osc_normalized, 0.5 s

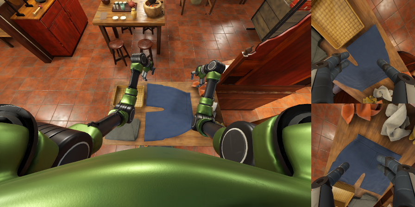R 603 -326 1106, 0 0 -100, -86 -51 0, 64, tips 0 -42 145, 12 40 147, -12 40 147. L 660 55 1106, 0 0 -100, 71 -70 0, 65, tips 0 41 145, 12 -40 147, -12 -40 147. Base. Head 0 66. Camera 95 -1 1808, 41 0 -91, 0 -100 0

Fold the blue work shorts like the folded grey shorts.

[-0.004, 0.001, -0.320, 0.000, 0.000, 0.000, -0.03, 0.000, 0.000, 0.000, 0.000, 0.000, 0.000, 0.000, 0.000, 0.000, 0.004, 0.003, -0.329, 0.000, 0.000, 0.000, -0.03, 0.000, 0.000, 0.000, 0.000, 0.000, 0.000, 0.000, 0.000, 0.000, 0.000, 0.000, 0.000, 0.000, 0.000]
